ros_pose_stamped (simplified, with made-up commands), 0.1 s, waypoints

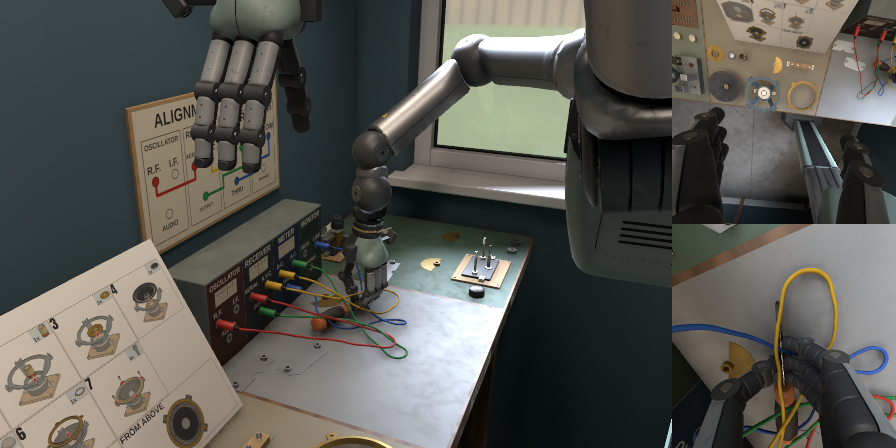R 497 -281 23, 8 2 -100, -95 29 -7, 0, tips 0 -11 145, 23 7 147, 0 6 147, -23 6 147. L 402 272 495, 0 0 -100, 0 -100 0, 126, tips 0 76 145, 23 -74 147, 0 -74 147, -23 -74 147. Base. Camera 139 767 622, 34 -87 -37, -93 -36 0
right_pose: {position: {x: 0.4967, y: -0.2806, z: 0.0227}, orientation: {x: -0.594, y: 0.803, z: -0.017, w: 0.039}}
right_gripper: {position: 0.0000}
right_thumb: {thumb_x: 0.0000, thumb_y: -0.0111, thumb_z: 0.1445}
right_index: {index_x: 0.0230, index_y: 0.0065, index_z: 0.1469}
right_middle: {middle_x: 0.0000, middle_y: 0.0064, middle_z: 0.1468}
right_ring: {ring_x: -0.0230, ring_y: 0.0062, ring_z: 0.1468}
left_pose: {position: {x: 0.4018, y: 0.2716, z: 0.4948}, orientation: {x: 1.000, y: 0.001, z: -0.001, w: 0.000}}
left_gripper: {position: 0.1261}
left_thumb: {thumb_x: 0.0000, thumb_y: 0.0757, thumb_z: 0.1449}
left_index: {index_x: 0.0230, index_y: -0.0741, index_z: 0.1465}
left_middle: {middle_x: 0.0000, middle_y: -0.0741, middle_z: 0.1465}
left_ring: {ring_x: -0.0230, ring_y: -0.0741, ring_z: 0.1465}
base: {forward: 0.0000, left: 0.0000, turn_left: 0.000}

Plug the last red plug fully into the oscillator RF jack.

right_pose: {position: {x: 0.4994, y: -0.2791, z: 0.0243}, orientation: {x: -0.621, y: 0.766, z: -0.129, w: 0.109}}
right_thumb: {thumb_x: 0.0000, thumb_y: 0.0019, thumb_z: 0.1388}
right_index: {index_x: 0.0230, index_y: -0.0010, index_z: 0.1436}
right_middle: {middle_x: 0.0000, middle_y: -0.0007, middle_z: 0.1439}
right_ring: {ring_x: -0.0230, ring_y: -0.0003, ring_z: 0.1442}
left_pose: {position: {x: 0.4019, y: 0.2714, z: 0.4945}, orientation: {x: 1.000, y: 0.001, z: 0.000, w: 0.000}}
base: {forward: 0.0003, left: 0.0004, turn_left: 0.000}
